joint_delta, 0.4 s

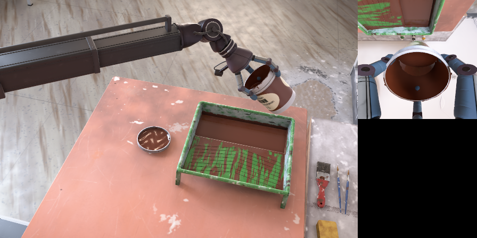R joints -37 236 226 -36 -52 -11, 962 542 1000, 77 0 -64, 32 87 38, 99, tips 0 -59 147, 50 28 147, -49 28 147. Torso joints 679. Camera 953 -511 1831, -17 69 -70, 97 26 2

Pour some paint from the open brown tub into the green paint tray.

R494500500462515529485t500533496i457475488m540475488
